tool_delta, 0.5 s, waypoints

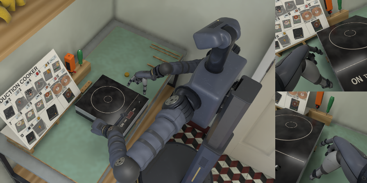R 103 1358 1081, -27 93 -26, -85 -10 52, 65, tips 16 -12 123, 24 93 127, 6 43 74, -10 40 66, -22 39 60. L -67 1353 802, 10 94 32, 85 9 -52, 64, tips 17 11 123, 25 -93 127, 6 -44 74, -10 -40 66, -21 -39 59. Base. Camera 2253, 7 79 61, 100 -8 0

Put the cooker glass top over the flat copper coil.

R530523472504494501507t499499500i491512497m500500500r500500500l501499499 L528477471496495499507t499501500i491488497m500500500r500500499l501500500
